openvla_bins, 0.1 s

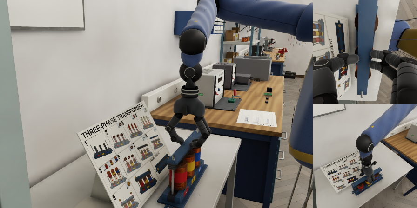R 112 145 1004, -1 97 25, 91 11 -39, 26, tips 0 -26 159, 15 22 160, -15 22 160. Base. Camera 551, 1 -97 -26

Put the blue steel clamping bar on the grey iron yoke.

128 128 128 128 128 128 47 128 119 132 128 134 130 128 134 130 128 128 128
